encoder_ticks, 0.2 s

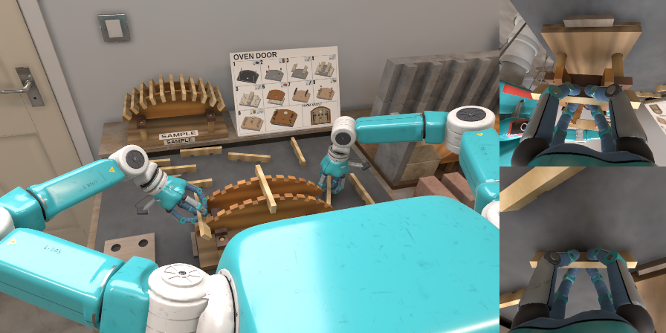R joints 85 50 -88 93 92 -72 -51, 496 -198 832, 1 1 -100, -35 94 1, 19, tips 0 -16 124, 16 0 124, 0 17 124, -16 0 124. L joints 66 82 -67 115 -50 59 76, 382 221 936, -14 -66 -74, 70 46 -54, 16, tips 0 13 122, 14 0 122, 0 -16 122, -16 0 122. Torso joints 390. Base. Camera -180 244 1551, 74 -19 -64, -23 -97 3
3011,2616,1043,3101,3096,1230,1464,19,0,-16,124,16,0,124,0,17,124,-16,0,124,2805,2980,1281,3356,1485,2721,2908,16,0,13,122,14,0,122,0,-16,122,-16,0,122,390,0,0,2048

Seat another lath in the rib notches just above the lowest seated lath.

3011,2617,1043,3101,3097,1230,1464,3,0,-9,120,5,0,118,0,7,119,-4,0,118,2806,2978,1280,3356,1484,2721,2910,21,0,16,122,17,0,122,0,-19,122,-19,0,122,390,0,0,2048
